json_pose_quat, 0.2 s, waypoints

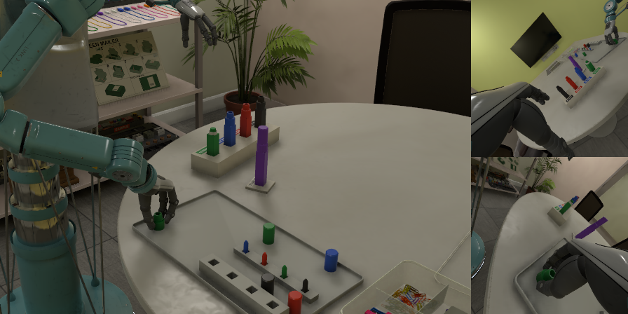R 127 -399 24, 0 0 -100, 95 31 0, 22, tips 15 27 125, 21 64 126, 4 63 126. L 592 103 234, 4 -26 -97, -17 95 -26, 96, tips 15 12 123, 21 -106 124, 4 -106 125. Base. Camera -444 -1375 747, 56 69 -45, 78 -62 2
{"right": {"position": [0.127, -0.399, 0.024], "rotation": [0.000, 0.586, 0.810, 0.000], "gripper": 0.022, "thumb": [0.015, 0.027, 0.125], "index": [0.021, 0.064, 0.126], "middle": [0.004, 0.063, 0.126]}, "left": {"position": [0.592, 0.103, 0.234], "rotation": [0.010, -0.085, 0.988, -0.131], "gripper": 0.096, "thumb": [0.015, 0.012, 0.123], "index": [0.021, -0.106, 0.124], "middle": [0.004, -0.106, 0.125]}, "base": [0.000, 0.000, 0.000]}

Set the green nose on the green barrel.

{"right": {"position": [0.126, -0.399, 0.026], "rotation": [-0.001, 0.588, 0.809, -0.002], "gripper": 0.006, "thumb": [0.016, 0.040, 0.121], "index": [0.021, 0.057, 0.123], "middle": [0.005, 0.060, 0.124]}, "left": {"position": [0.591, 0.103, 0.234], "rotation": [0.010, -0.080, 0.988, -0.129]}, "base": [0.001, 0.000, 0.000]}
